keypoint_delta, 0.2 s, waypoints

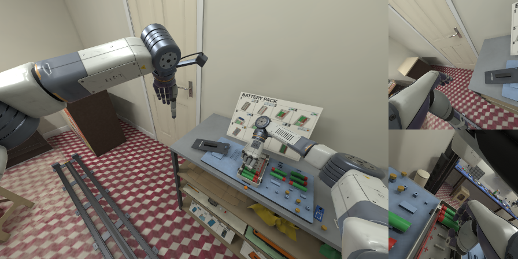R 275 522 408, -11 98 -17, -61 -20 -77, 10, tips 17 29 107, 18 64 108, 7 44 74, -10 40 65, -22 40 57. L -83 218 446, 0 100 0, 23 0 -97, 96, tips 15 12 123, 21 -106 124, 4 -106 125, -13 -107 122, -28 -104 102. Base. Camera 559, 0 58 81, 100 0 0

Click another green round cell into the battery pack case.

R509505497497499504503502510t500500500m500500500r500500501l501500502 L500500500
